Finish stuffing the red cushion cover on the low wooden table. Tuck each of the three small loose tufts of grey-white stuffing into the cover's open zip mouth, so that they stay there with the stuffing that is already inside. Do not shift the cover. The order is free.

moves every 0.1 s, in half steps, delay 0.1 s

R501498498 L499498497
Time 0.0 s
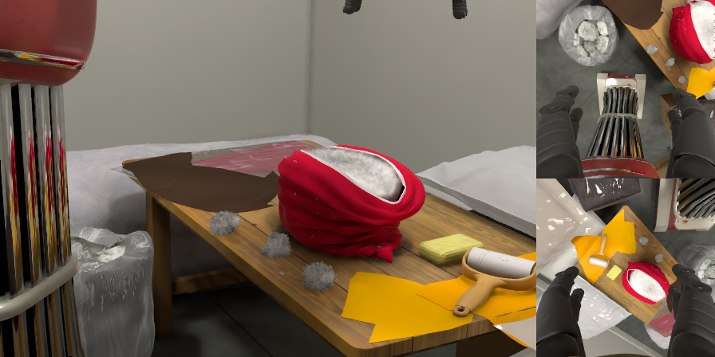C517 R546526540500600500405500530126t518426647i518574647m482574647r482426647e537443461 L440521587500600500595500470126t518574647i518426647m482426647r482574647e366475618

R496504499500502500500t500504500i500496500m500496500r500504500 L491498501
R492514499500504500500t500507500i500493500m500493500r500507500 L479496506
R485534500500510500500t500510500i500490500m500490500r500510500 L461496511
R479558500500516500500t500510500i500490500m500490500r500510500 L443498515
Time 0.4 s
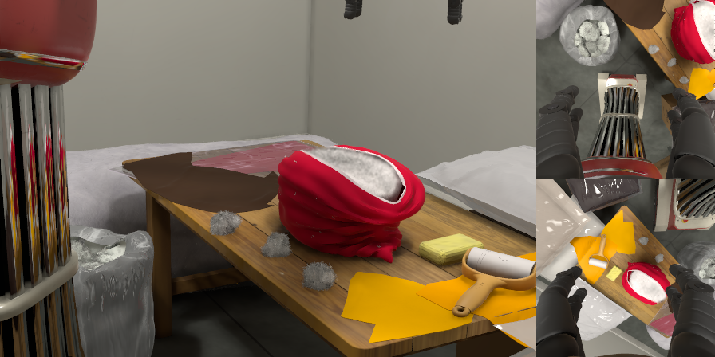C517 R545529540500600500405500532120t518432647i518568647m482568647r482432647e537443462 L437521588500600500595500470126t518574647i518426647m482426647r482574647e363475618

R473574500500522500500t500509500i500490500m500490500r500510500 L435498519
R466586500500524500500t500506500i500490500m500490500r500510500 L433498520
R465592499503526499500t500505500i500489500m500489500r500511500 L440498517
R465594499502526501500t500506500i500489500m500489500r500511500 L455498511
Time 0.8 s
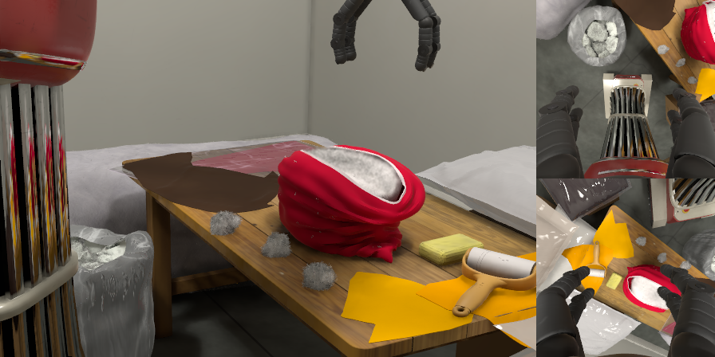C517 R539546540500600499412500547097t518443647i518555647m482555647r482445647e541448466 L423521592500600500595500470126t518574647i518426647m482426647r482574647e349476619

R466592500500526500500t500507500i500489500m500489500r500511500 L475496507
R467590498500526500500t500507500i500489500m500489500r500511500
R466590500500526500500t500508500i500496500m500496500r500504500
R465592499501526498500t500508500i500496500m500496500r500504500
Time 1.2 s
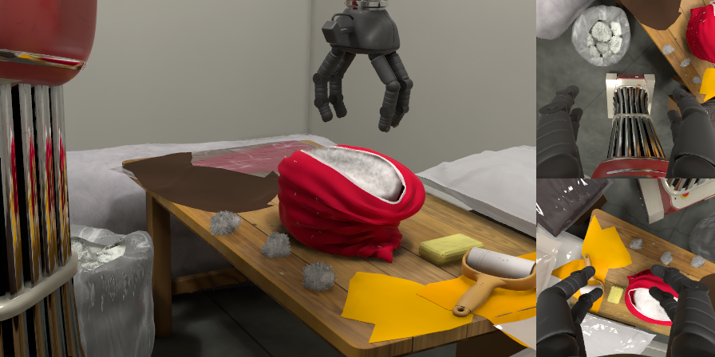C517 R531567540500600500423500564075t518451647i518542647m482542647r482458647e548462472 L419521594500600500595500470126t518574647i518426647m482426647r482574647e342477619

R466592500503526499500t500509500i500497500m500497500r500503500
R465592499502526501500t500499499i500494499m500494499r500506499
R465592499500526500500t500505499i500486498m500486498r500514498
R468590500501526498500t500502500i500500499m500500499r500500499
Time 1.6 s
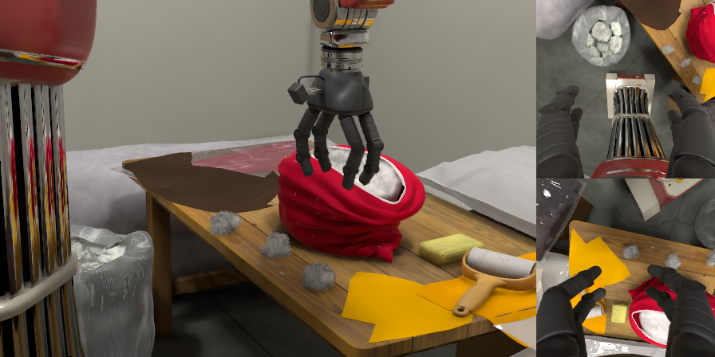C517 R524588540500600500437500578064t518457647i518537647m482537647r482462646e551485474 L419521594500600500595500470126t518574647i518426647m482426647r482574647e343477619

R468588500500526500500t500507500i500497500m500497500r500503500
R469580498500522500500t500501500i500507501m500507501r500493501
R477558499501516498500
R484538499501512498500
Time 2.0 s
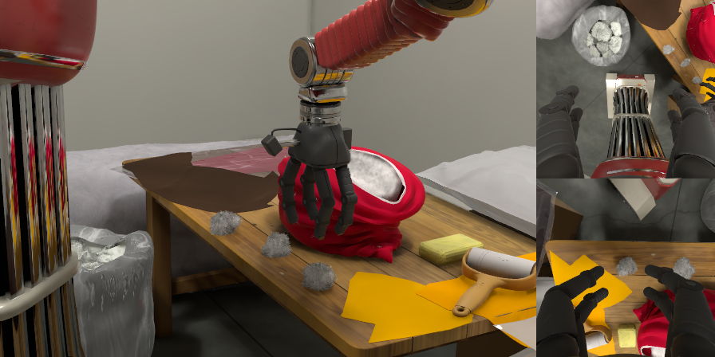C517 R517607540500600500451500587058t518462646i518536646m482536646r482464646e548507474 L419521594500600500595500470126t518574647i518426647m482426647r482574647e343477619

R492518499
R496506499500502500500
hold
hold
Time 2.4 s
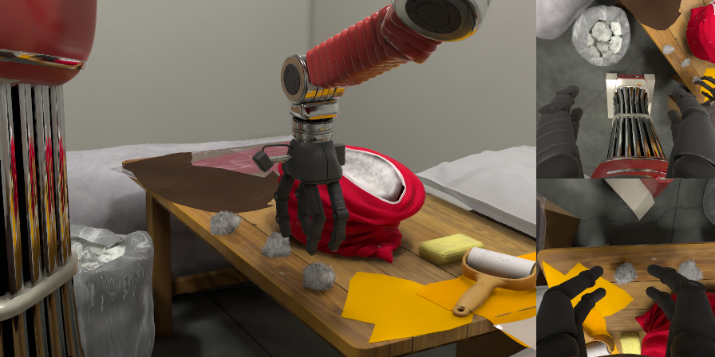C517 R515611540500600500455501589062t518461646i518539647m482539647r482461647e546514474 L419521594500600500595500470126t518574647i518426647m482426647r482574647e343477619

hold
hold
R501496498
R501494498 L499496497
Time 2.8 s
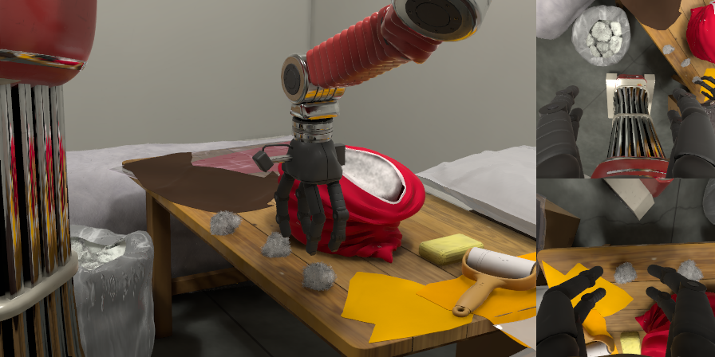C517 R516611540500600500455500589062t518461646i518539647m482539647r482461647e546514474 L419521594500600500595500470126t518574647i518426647m482426647r482574647e343477619

hold
hold
R500500500
R500508500
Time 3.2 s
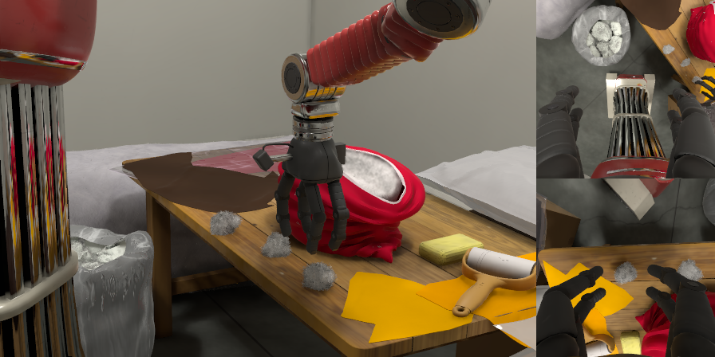C517 R516610540500600500455500589062t518461646i518539647m482539647r482461647e546513474 L419521593500600500595500470126t518574647i518426647m482426647r482574647e343477619

R501520498
R501542498
R501558498t500502500i500498500m500498500r500502500
R500556500t500505500i500495500m500495500r500505500
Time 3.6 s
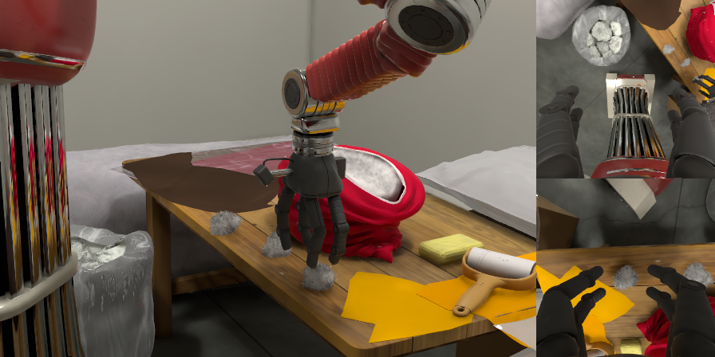C517 R516617540500600499455501589062t518461646i518539647m482539647r482461647e545517474 L419521593500600500595500470126t518574647i518426647m482426647r482574647e342477619

R500546500t500508500i500491500m500491500r500509500
R500532500t500510500i500489500m500489500r500511500
R501524498502500501500t500511500i500488500m500488500r500512500
R499512497t500511500i500488500m500488500r500512500
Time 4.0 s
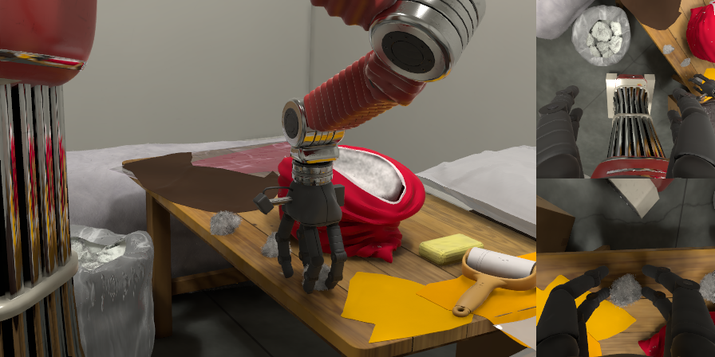C517 R516627540500600500455500589043t518471646i518529647m482529647r482470647e541524475 L419521593500600500595500470126t518574647i518426647m482426647r482574647e342477619

Rt500511500i500488500m500488500r500512500
R500500500t500503499i500494498m500494498r500506498
Rt500508498i500487496m500487496r500513496
Rt500513495i500481492m500481492r500519492
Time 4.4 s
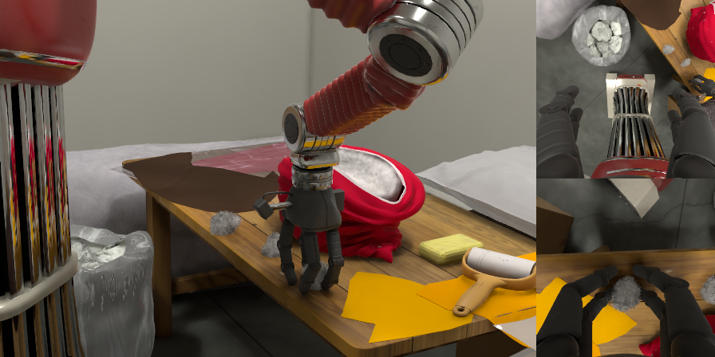C517 R516628540500600500455500589020t518481646i518517646m482518646r482482646e541525475 L419521593500600500595500470126t518574647i518426647m482426647r482574647e342477619

Rt500513495i500482493m500482493r500518493
Rt500509497m500487495r500513495
Rt500493504i500512506m500509505r500491505
Rm500511505r500490505
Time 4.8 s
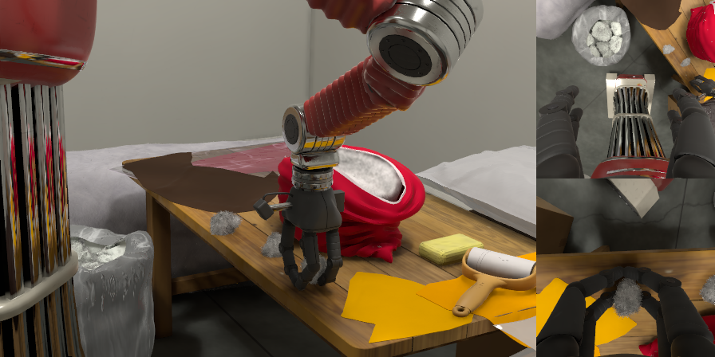C517 R516628540500600500455500589000t518492643i518504641m482508643r482492643e541526475 L419521593500600500595500470126t518574647i518426647m482426647r482574647e343477619

Rm500512505r500489505
Rt500497501m500506502r500494502
Rm500504501
R501496498
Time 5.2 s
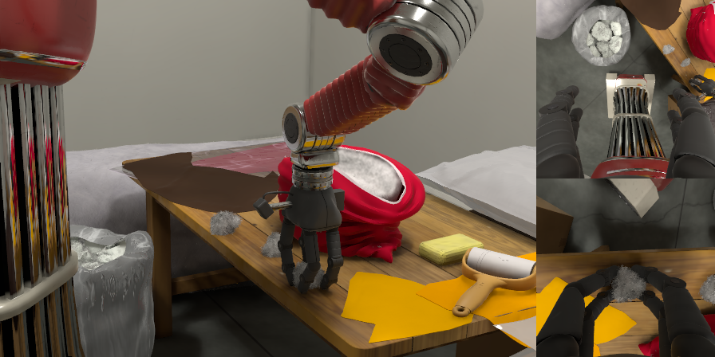C517 R516628540500600500455500589015t518484646i518516647m482516647r482484647e541525475 L419521593500600500595500470126t518574647i518426647m482426647r482574647e343477619

R501486498r500497501
R499470502m500499500r500499500
R500452506r500502499
R503434511499500502500m500498499
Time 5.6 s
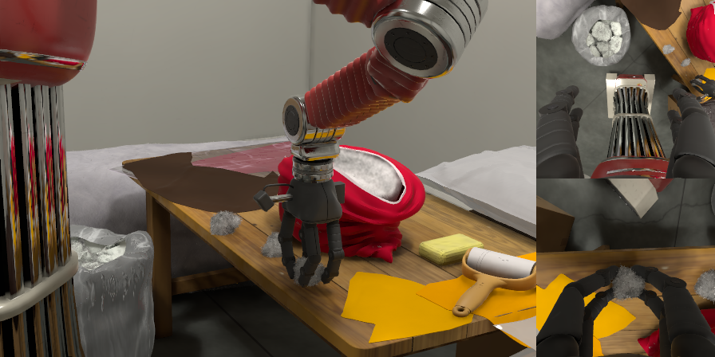C517 R516624540500600500455500589016t518484647i518516647m482518647r482482647e542523475 L419521593500600500595500470126t518574647i518426647m482426647r482574647e343477619

R505416516497500503500m500498499
R506404521496500505500
R505398525496500505500
R507398532498500506500
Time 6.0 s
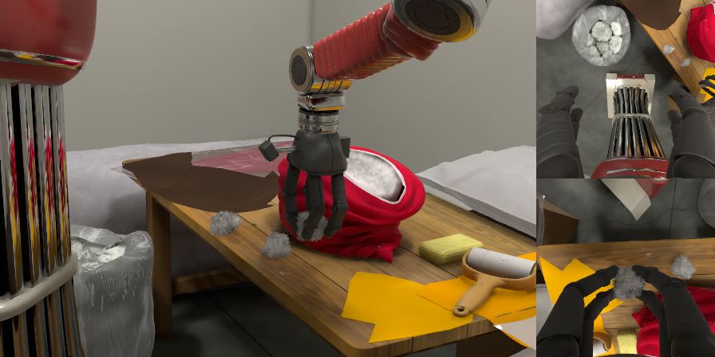C517 R517605544497600499455500589016t518484647i518516647m482516646r482483647e546514476 L419521593500600500595500470126t518574647i518426647m482426647r482574647e343477619

R511408544498500506500
R515418557496500505500
R516428574496500507500
R517446585496500507500
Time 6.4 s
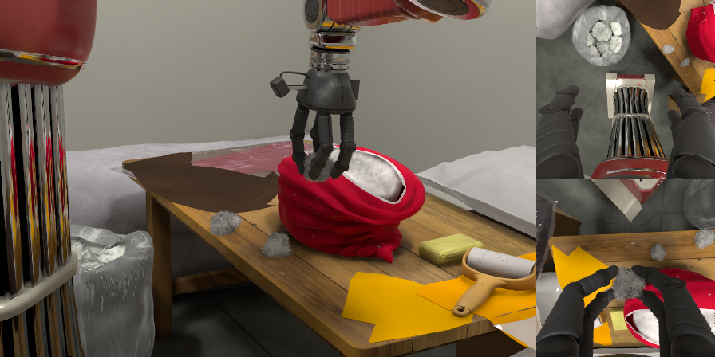C517 R520586555493600497455500589016t518484647i518516647m482516646r482483647e549509480 L419521593500600500595500470126t518574647i518426647m482426647r482574647e343477619

R521464593498500506500
R523478598498500506500
R522490602498500506500
R521496599497500503500
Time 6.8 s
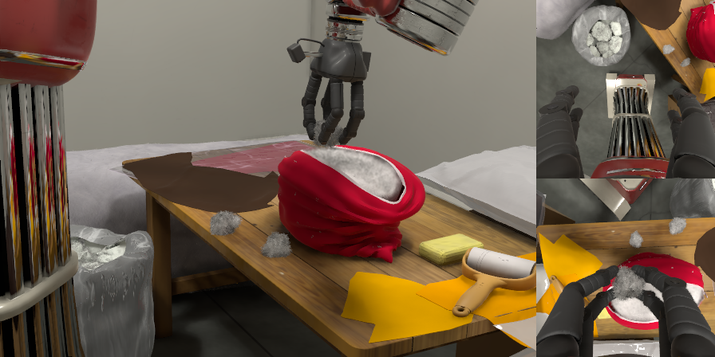C517 R524579576488599494455500589016t518484647i518516647m482516646r482483647e545521496 L419521593500600500595500470126t518574647i518426647m482426647r482574647e343477619

R521498593499500504500
R517498577499500504500
R512498554 L499496497
R507498530
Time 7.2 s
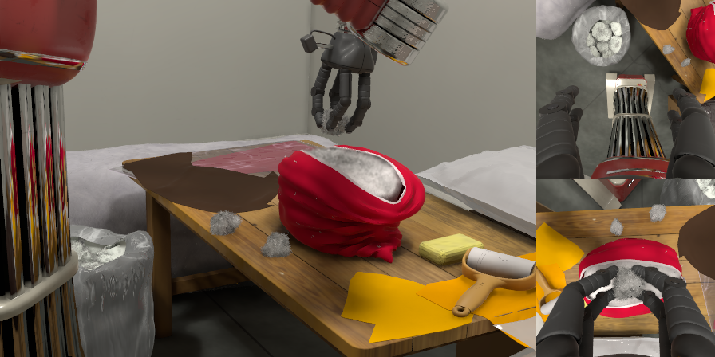C517 R528580595484598492455500589016t518484647i518516647m482516646r482483647e539527516 L419521593500600500595500470126t518574647i518426647m482426647r482574647e343477619

R504498514
hold
hold
hold
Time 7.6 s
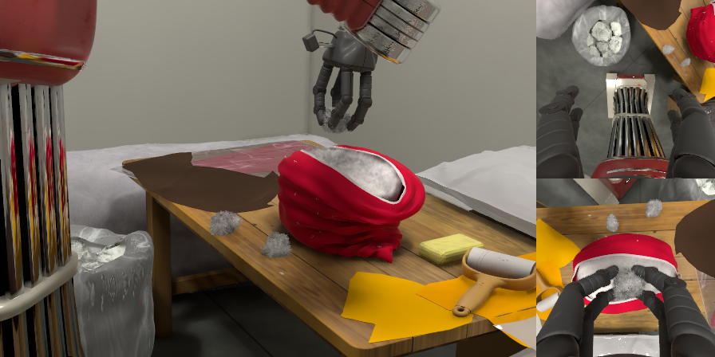C517 R529580598485598492455500589016t518484647i518516647m482516646r482483647e538527520 L419521593500600500595500470126t518574647i518426647m482426647r482574647e342477619

hold
R499510497
R499524497
R499542497
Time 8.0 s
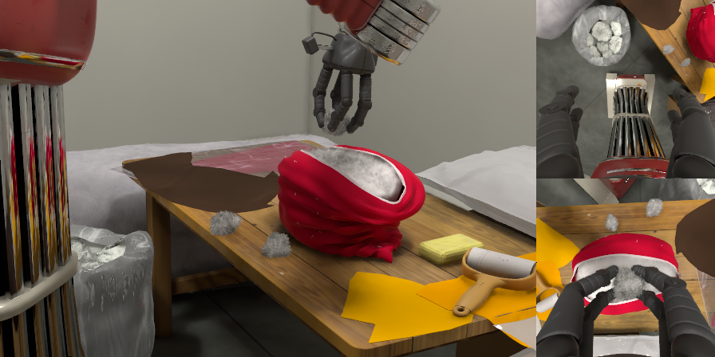C517 R529582598485599492455500589016t518484647i518516647m482516646r482483647e538527520 L419521593500600500595500470126t518574647i518426647m482426647r482574647e342477619

R498552499
R498548499
R500534500t500498500i500502500m500502500r500499500
R501524498t500495500i500506500m500505500r500495500
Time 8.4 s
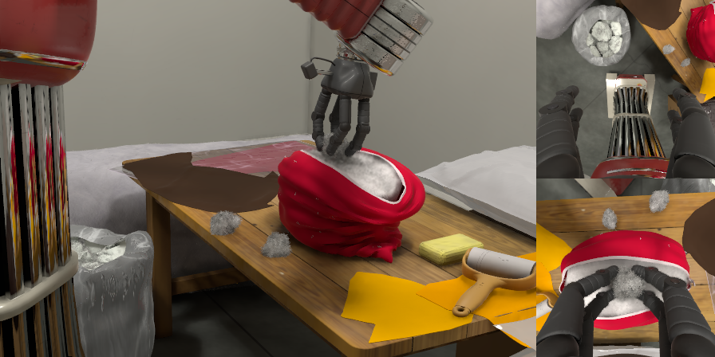C517 R529592598485599492455500589016t518484647i518516647m482516646r482483647e536531520 L419521593500600500595500470126t518574647i518426647m482426647r482574647e342477619

R499520497t500492500i500509500m500509500r500492500
Rt500490500i500511500m500511500r500489500
Rt500491500i500509500m500512500r500487500
R500498500i500506500m500510500r500488500
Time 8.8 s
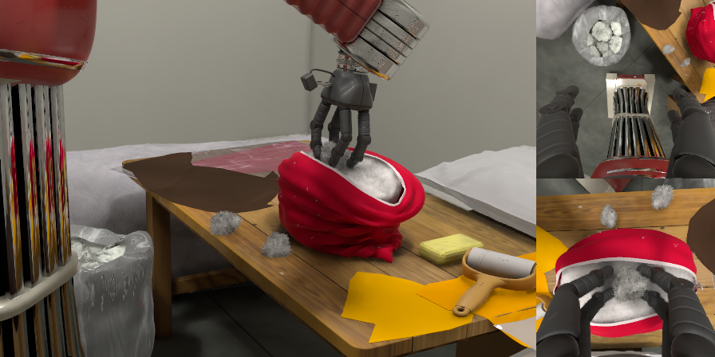C517 R529596597485599492455500589035t518474647i518525647m482524646r482476646e535532520 L419521593500600500595500470126t518574647i518426647m482426647r482574647e342477619

Rm500508501r500491500
Rr500494500
R501494498t500498500i500503500m500504500r500494500
R501486498t500496500i500505500r500493500
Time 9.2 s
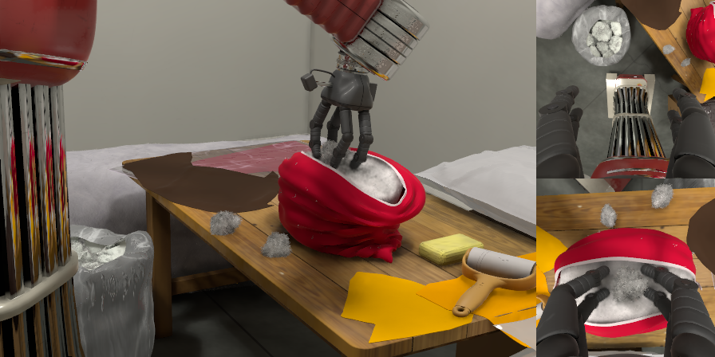C517 R529596598485599492455500589043t518470647i518529647m482533647r482467646e535532520 L419521593500600500595500470126t518574647i518426647m482426647r482574647e342477619

R500476500t500496500m500501500
R498466499r500500501
R497456497t500498500i500503500m500501500r500502500
R490440491t500495500i500506500m500504500r500499500
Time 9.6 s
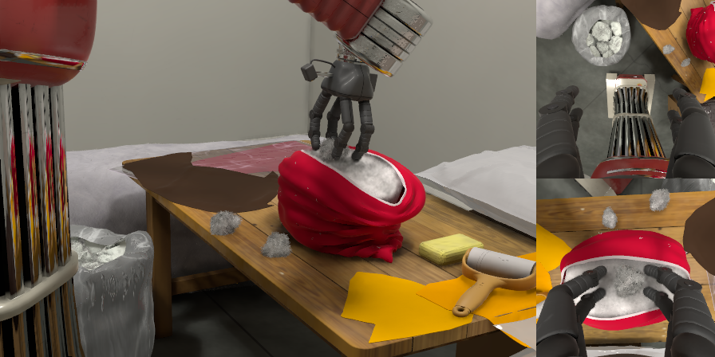C517 R529591597485599492455500589051t518466647i518534647m482535647r482462647e536531520 L419521593500600500595500470126t518574647i518426647m482426647r482574647e342477619

R481430481t500495500r500498500
R457444459501500496500r500498500
R435472439504500493500m500502500e519492447
R424494429505500491500
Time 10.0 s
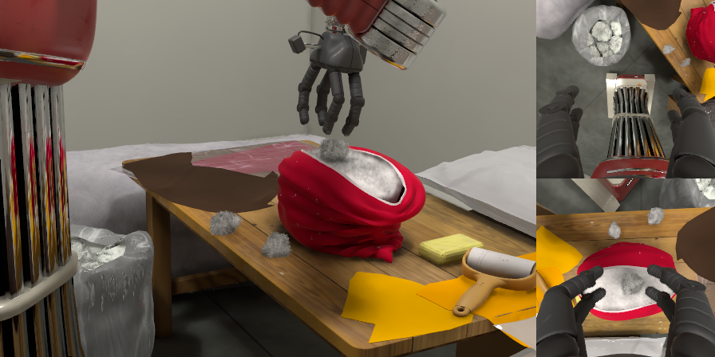C517 R522579591487599494455500589061t518461647i518539647m482538647r482461647e539528516 L419521593500600500595500470126t518574647i518426647m482426647r482574647e342477619

R422508429505500491500
R427532433504500493500
R439556443502500492500
R455578456502500492500
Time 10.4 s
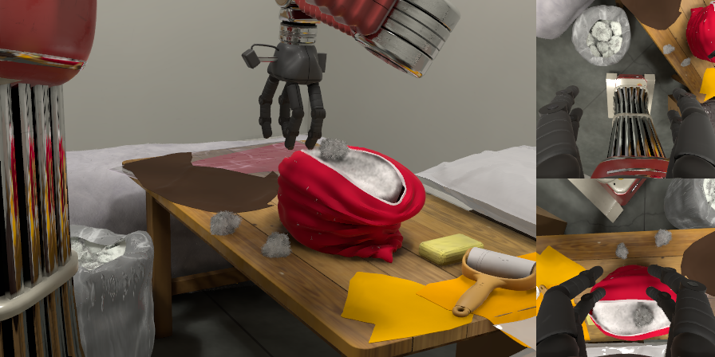C517 R506584577494600498455500590062t518461647i518539647m482539647r482461646e541529504 L419521593500600500595500470126t518574647i518426647m482426647r482574647e342477619

R469590471504500493500
R482590484
R490584493501500496500
R497560497501500496500
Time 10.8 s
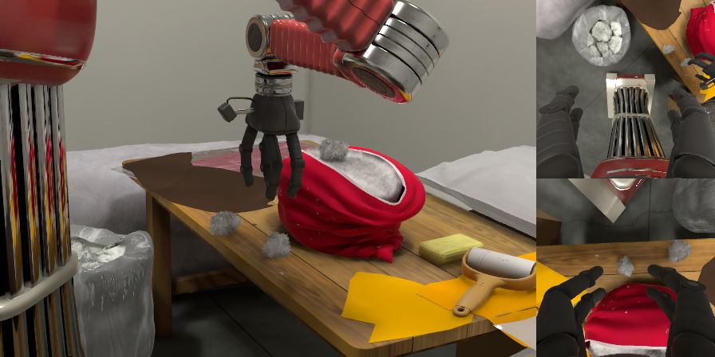C517 R501603572499600499455500590062t518461647i518539647m482539647r482461646e537536499 L419521593500600500595500470126t518574647i518426647m482426647r482574647e342477619

R499536497
R501514498
hold
hold
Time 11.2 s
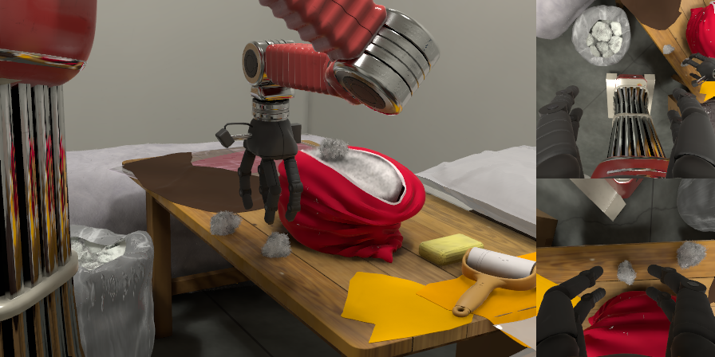C517 R500610572500600500455500589062t518461647i518539647m482539647r482461646e534539498 L419521593500600500595500470126t518574647i518426647m482426647r482574647e342477619

hold
hold
hold
R500508500
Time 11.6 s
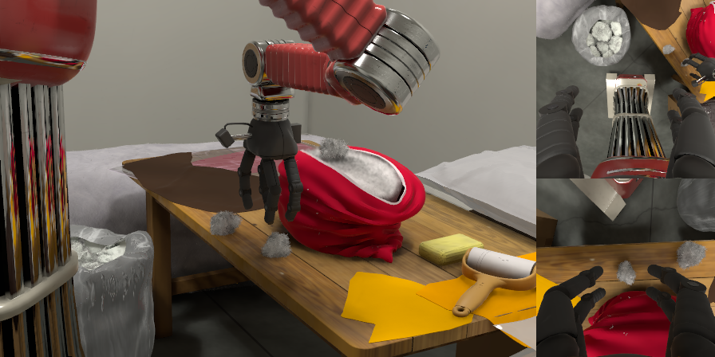C517 R500610572500600500455500589062t518461647i518539647m482539647r482461646e534539498 L419521593500600500595500470126t518574647i518426647m482426647r482574647e342477619

R500522500
R498542499
R498554499t500502500i500498500m500498500r500502500
R498554499t500505500i500495500m500495500r500505500
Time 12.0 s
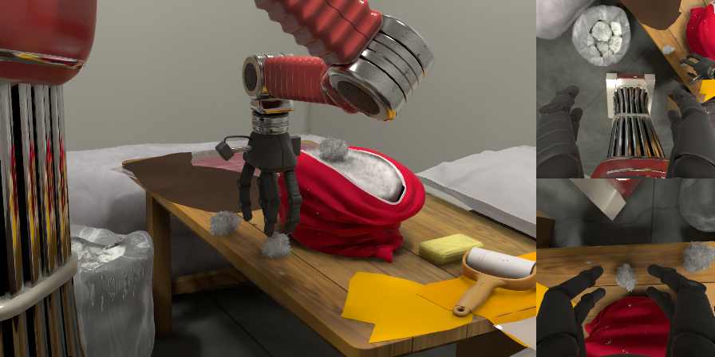C517 R500617572500600499455500589062t518461647i518539647m482539647r482461646e533541498 L419521593500600500595500470126t518574647i518426647m482426647r482574647e342477619

R498544499t500509500i500491500m500491500r500509500
R498534499t500510500i500489500m500489500r500511500
R500524500t500511500i500488500m500488500r500511500
R501512498t500511500i500488500m500488500r500512500
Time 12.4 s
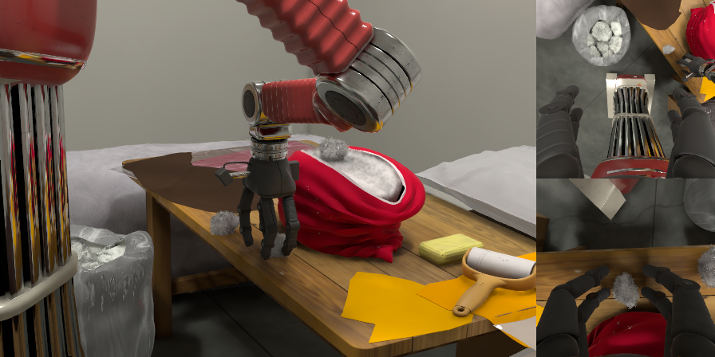C517 R500627572500600500455500589043t518471647i518530647m482529647r482470647e529544499 L419521593500600500595500470126t518574647i518426647m482426647r482574647e342477619

Rt500511500i500488500m500488500r500512500
Rt500503499i500495499m500495499r500504499
Rt500508497i500489496m500489496r500511496
Rt500512495i500482493m500482493r500517493
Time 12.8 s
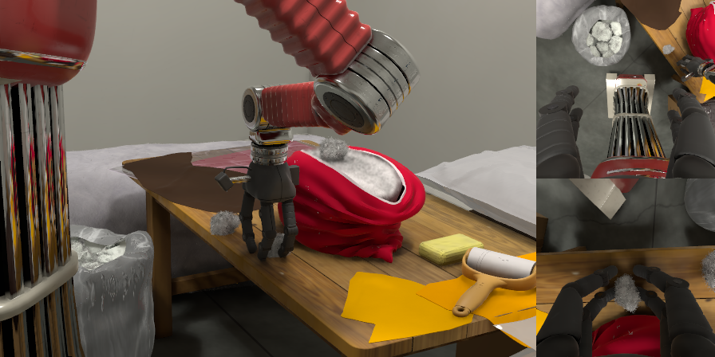C517 R500628572500600500455500589021t518481646i518518646m482518646r482481646e529545499 L419521593500600500595500470126t518574647i518426647m482426647r482574647e342477619

Rt500514495i500481493m500481493r500519493
Rt500495503i500506503m500506503r500494503
Rt500492504i500511505m500509504r500492504
Rm500509504r500492504
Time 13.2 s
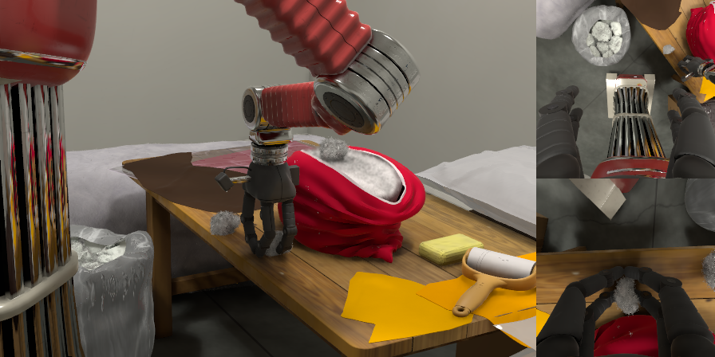C517 R500628572500600500455500589005t518488645i518509644m482511645r482488644e529545499 L419521593500600500595500470126t518574647i518426647m482426647r482574647e342477619

Rm500504502r500497502
Rm500501500r500500501
Rr500501500
Rm500499499
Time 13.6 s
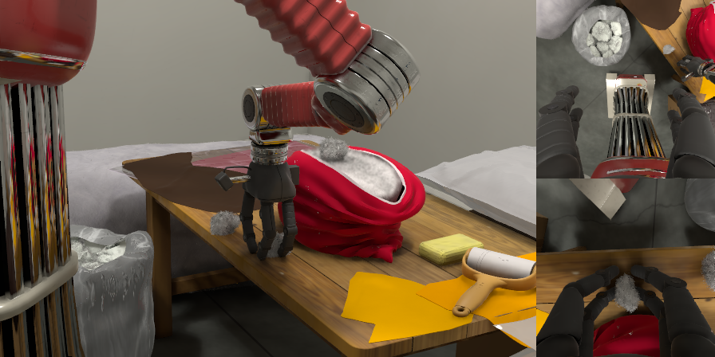C517 R500628572500600500455500589016t518484646i518515646m482517647r482483647e529545499 L419521593500600500595500470126t518574647i518426647m482426647r482574647e342477619

R500490500m500499500
R500478500r500501499
R500460500
R498444499499500502500
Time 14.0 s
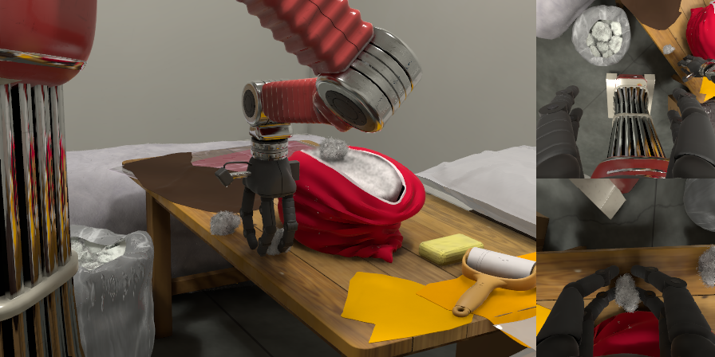C517 R500625572500600500455500589016t518484646i518515646m482516647r482484647e529544499 L419521593500600500595500470126t518574647i518426647m482426647r482574647e342477619

R498426499499500504500
R501410498499500504500
R504400501499500504500
R508396502496500505500
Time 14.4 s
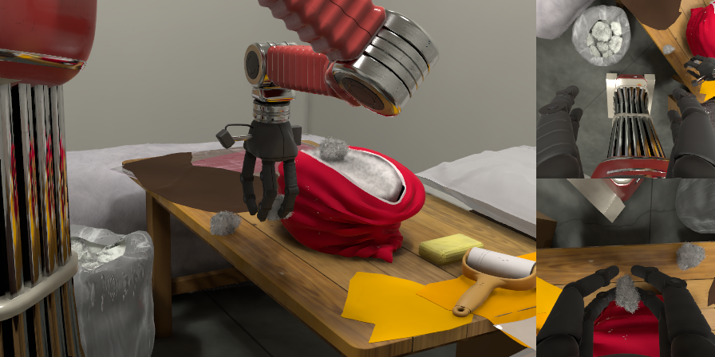C517 R500608572498600499455499589016t518484646i518515646m482516647r482484646e534539498 L419521593500600500595500470126t518574647i518426647m482426647r482574647e342477619

R521400507496500505500
R534404513496500505500
R552422521496500507500
R569436526495500509500
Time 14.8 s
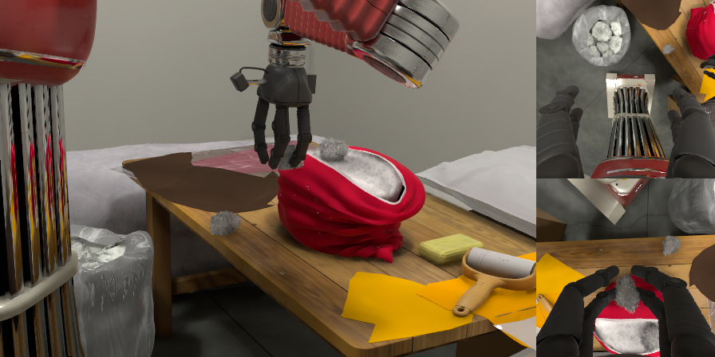C517 R505588574494600497455500589016t518484646i518516646m482516647r482484646e540531499 L419521593500600500595500470126t518574647i518426647m482426647r482574647e342477619

R582454533495500509500
R590472535495500509500
R588486534496500507500
R581494530498500506500
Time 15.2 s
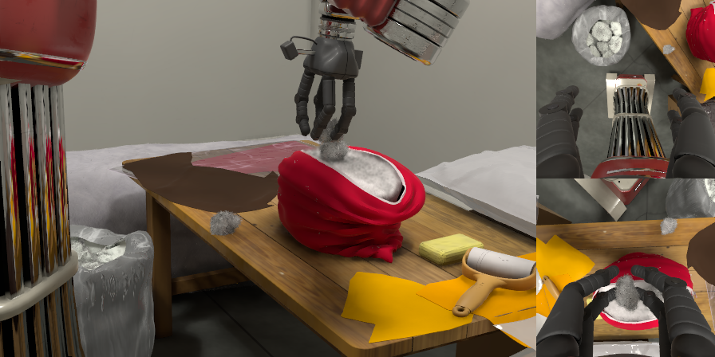C517 R524580581487599493455500589016t518484646i518516646m482516647r482484646e543525503 L419521593500600500595500470126t518574647i518426647m482426647r482574647e342477619

R557498520499500502500
R537498514499500502500
R517498505
hold
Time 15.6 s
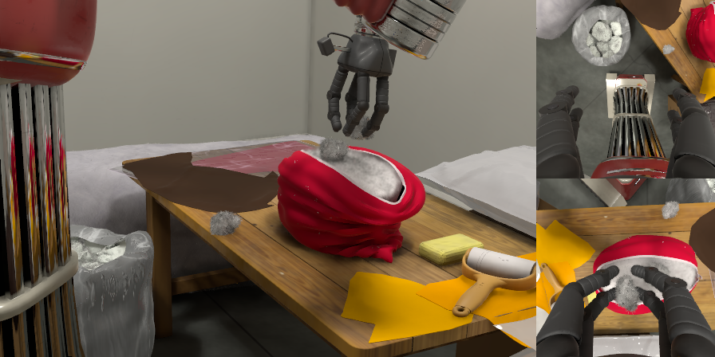C517 R535579585484598492455500589016t518484646i518516646m482516647r482484646e543524508 L419521593500600500595500470126t518574647i518426647m482426647r482574647e342477619

R501498498
hold
R498498499
hold
hold
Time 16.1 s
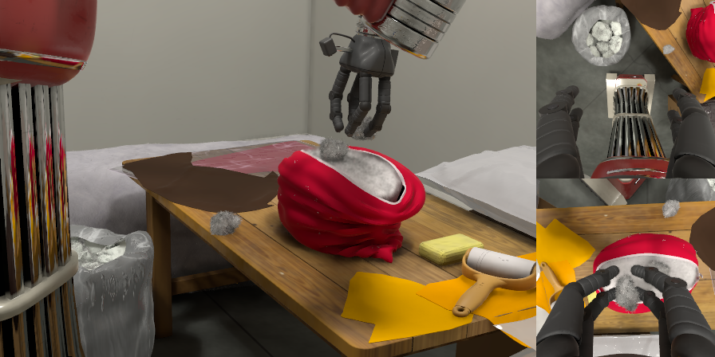C517 R535580585484598492455500589016t518484646i518516646m482516647r482484646e543524508 L419521593500600500595500470126t518574647i518426647m482426647r482574647e342477619

R498498499
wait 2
R499508497
R501522498
R500542500
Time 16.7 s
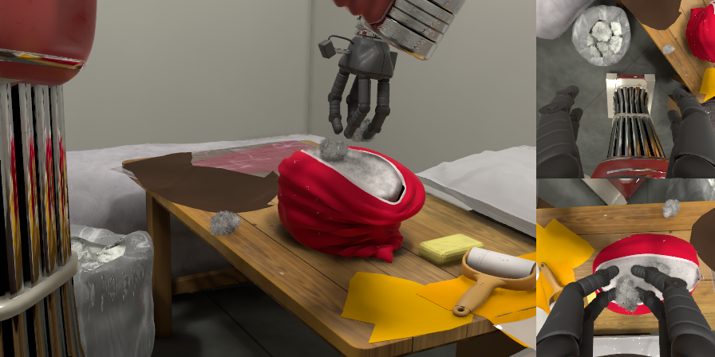C517 R535581585484598492455500589016t518484646i518516646m482516647r482484646e543524508 L419521593500600500595500470126t518574647i518426647m482426647r482574647e342477619

R500552500
R501546498
R501536498t500498500i500503500m500502500r500498500
R500526500t500494500i500506500m500506500r500494500
